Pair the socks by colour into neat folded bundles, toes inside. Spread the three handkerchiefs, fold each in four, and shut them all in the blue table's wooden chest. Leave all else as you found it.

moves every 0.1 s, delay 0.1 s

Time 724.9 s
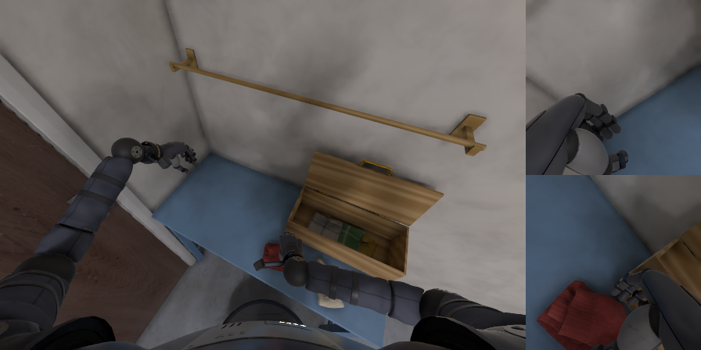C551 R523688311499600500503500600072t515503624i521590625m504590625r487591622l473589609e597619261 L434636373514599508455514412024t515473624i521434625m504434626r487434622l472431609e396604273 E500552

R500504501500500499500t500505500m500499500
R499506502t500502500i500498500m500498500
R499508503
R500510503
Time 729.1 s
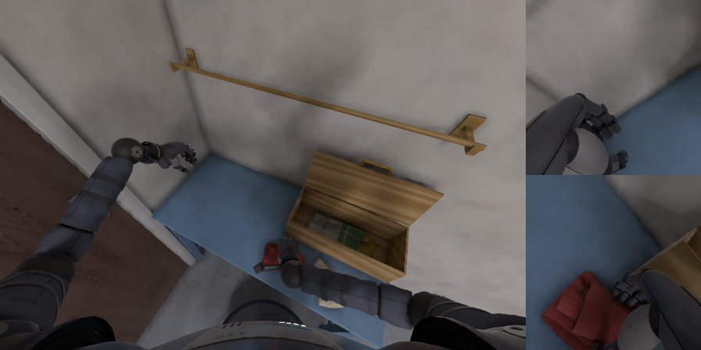C551 R522700312500600501503499600067t515506624i521588625m504588625r487589622l472590609e592621260 L434636374514599508455514412024t515473624i521434625m504434626r487434622l472431609e397604273 E500552

Ri500487500l500489500
Rt500511500i500488500m500488500r500488500l500489500
Rt500510500i500488500m500488500r500488500l500489500
Rt500510500i500489500m500488500r500487500l500489500
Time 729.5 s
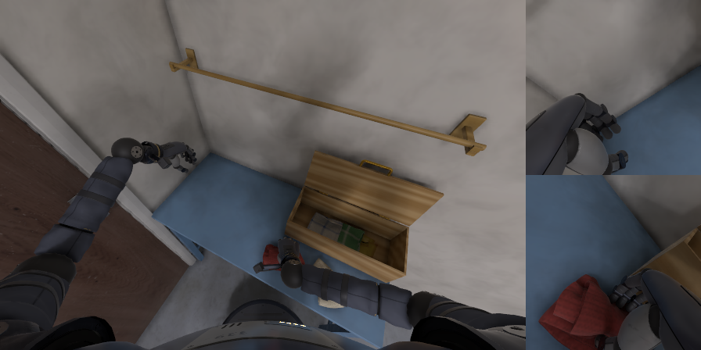C551 R522701313500600501503499600044t515517625i521575625m504576625r487577622l473577609e592621260 L434636373514599508455514412024t515473624i521434625m504434626r487434622l472431609e397604273 E500552

Rt500510500i500488500m500489500r500488500l500489500
R501502499t500511500i500495500m500496500r500494499l500495500
Rt500505500i500495500m500496501r500496499l500496500
Rt500506499m500497500
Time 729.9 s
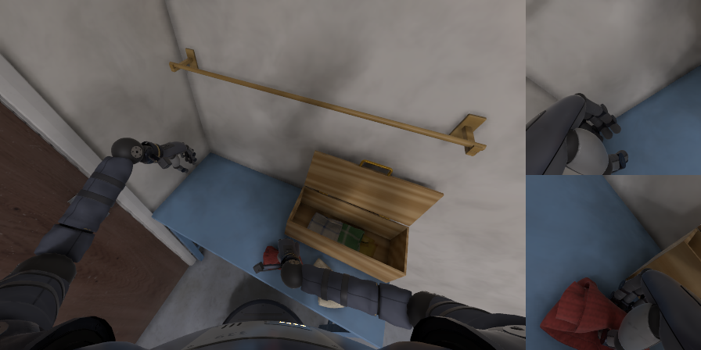C551 R522701313500600501503499600021t515528625i521564626m504564625r487563622l473564609e592621260 L434636374514599508455514412024t515473624i521434625m504434626r487434622l472431609e397604273 E500552

Rt500506498i500495499m500499500r500494500l500495500
Rt501512497i500492498m500497499r500494500l500495500
Rt501517495i500490497m500496499
R500503499
